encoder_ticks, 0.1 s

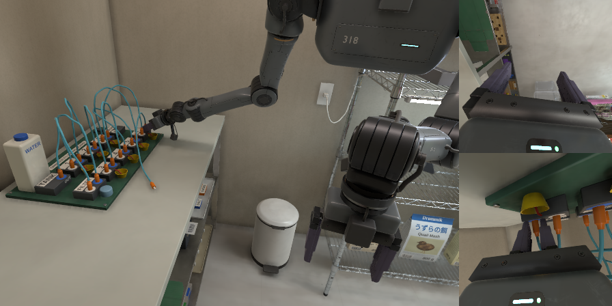R joints -26 6 76 72 4 -19 34, -102 -820 58, -11 -84 -54, 99 -14 0, 21. L joints 32 -14 -32 74 20 -110 15, 535 -31 226, 0 0 -100, 0 100 0, 94. Torso joints 616. Base. Camera 905 -124 590, -84 -25 -48, -32 95 6
1751,2113,2907,2862,2094,1828,2432,21,2417,1893,1682,2893,2278,800,2218,94,616,0,0,2048

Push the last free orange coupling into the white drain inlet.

1745,2082,2907,2914,2092,1803,2432,27,2416,1894,1682,2894,2278,800,2218,94,616,0,0,2048
